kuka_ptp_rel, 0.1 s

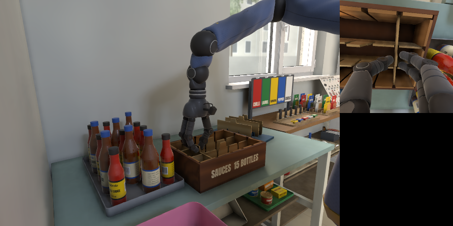R joints 113 2 -109 112 -63 15 103, 572 188 110, -1 3 -100, -11 99 3, 13, tips 0 -19 176, 15 17 178, -15 17 178. Torso joints 573. Base. Camera -34 571 387, 89 -41 -21, -42 -90 -4

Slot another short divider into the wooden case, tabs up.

PTP_REL {A1 0.75, A2 0.45, A3 0.69, A4 0.13, A5 -0.49, A6 0.95, A7 -0.12}
GRIP(13.8)
